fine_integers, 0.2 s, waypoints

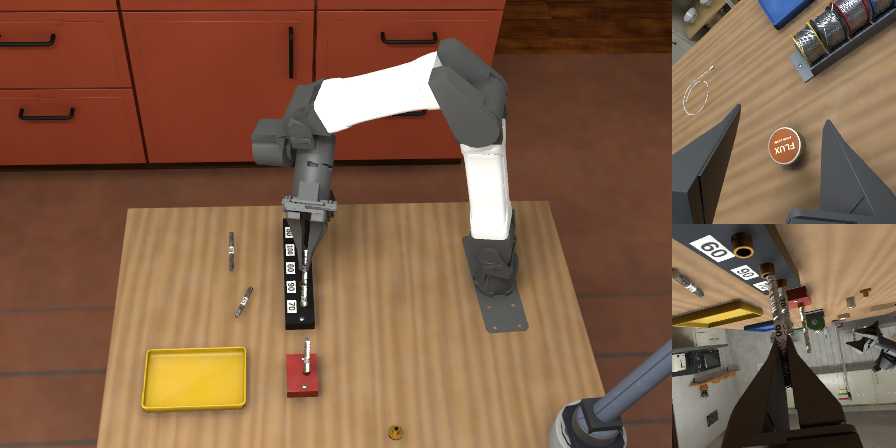R 376 -299 86, 19 81 -56, -97 22 0, 7. L 286 300 111, 82 -11 -57, -49 -64 -59, 75. Camera 461 502 1129, -10 -64 -76, -99 11 4
37640,-29903,8643,-14166,17745,7473,673,28588,29979,11066,-22767,11340,-12611,7500

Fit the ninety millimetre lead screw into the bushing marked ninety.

37805,-29949,8504,-14159,17707,7296,190,28588,29970,11069,-22764,11346,-12613,7500
